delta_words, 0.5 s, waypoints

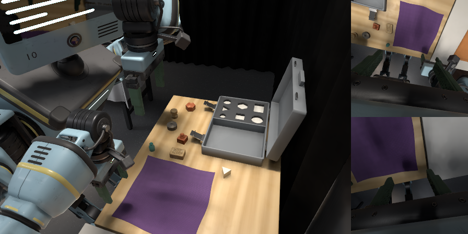R -194 538 383, 6 100 -4, -34 -2 -94, 72. L -81 320 480, 0 100 0, -33 0 -94, 110. Base. Camera 667, -4 63 77, 100 7 0

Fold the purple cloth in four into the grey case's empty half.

R right 20 down 40 away 60 tipnear 1 tipright 4 close 32 L right 2 down 2 tipaway 0 close 6 B500500500
